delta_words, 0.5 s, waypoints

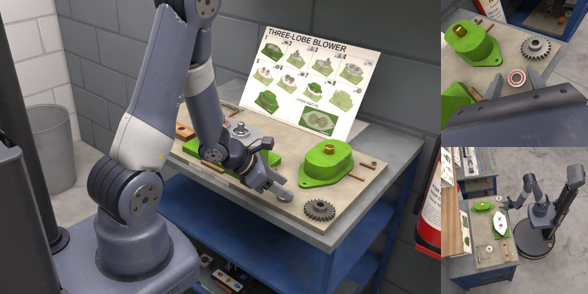R 162 634 831, 78 62 9, 12 -1 -99, 54. Base. Camera 685, 0 53 85, 100 0 0

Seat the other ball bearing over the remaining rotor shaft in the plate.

R right 1 down 12 tipaway 0
